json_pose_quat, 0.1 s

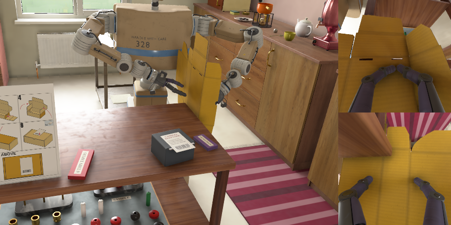R 359 110 864, 7 91 -41, -100 8 0, 95, tips 0 -59 146, 0 53 148. L 490 163 802, 25 -74 -62, 95 32 0, 2, tips 0 13 144, 0 -5 142. Base. Camera 1860 -245 1497, -88 18 -44, 16 98 6
{"right": {"position": [0.359, 0.110, 0.864], "rotation": [0.398, -0.572, 0.616, 0.367], "gripper": 0.095, "thumb": [0.000, -0.059, 0.146], "index": [0.000, 0.053, 0.148]}, "left": {"position": [0.490, 0.163, 0.802], "rotation": [0.352, 0.527, 0.731, -0.254], "gripper": 0.002, "thumb": [0.000, 0.013, 0.144], "index": [0.000, -0.005, 0.142]}, "base": [0.000, 0.000, 0.000]}

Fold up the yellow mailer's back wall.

{"right": {"position": [0.339, 0.105, 0.867], "rotation": [0.399, -0.571, 0.616, 0.368], "gripper": 0.098, "thumb": [0.000, -0.058, 0.146], "index": [0.000, 0.056, 0.147]}, "left": {"position": [0.490, 0.154, 0.804], "rotation": [0.354, 0.531, 0.725, -0.259], "gripper": 0.012, "thumb": [0.000, 0.015, 0.145], "index": [0.000, -0.013, 0.146]}}
